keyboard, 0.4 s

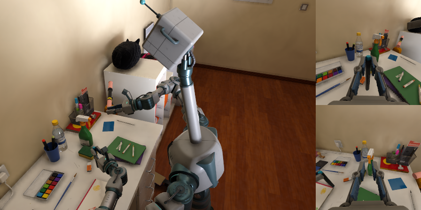R -237 767 1021, -96 30 2, 2 0 100, 19. L -279 857 802, -65 8 75, 76 -1 65, 14. Base. Camera 1053, 2 58 82, 100 -4 0

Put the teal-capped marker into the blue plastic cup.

R> d1 w3 L> d1 w3 x6 B 0 -2 0.0
